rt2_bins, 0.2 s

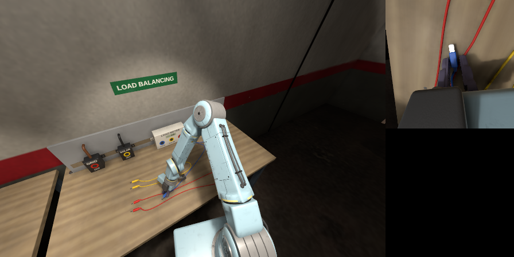R 360 236 19, -28 34 -90, 77 64 0, 18. Base. Camera 23 166 745, 75 -17 -64, -22 -98 0

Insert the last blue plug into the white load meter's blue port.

0 128 128 128 128 128 128 252 128 128 128
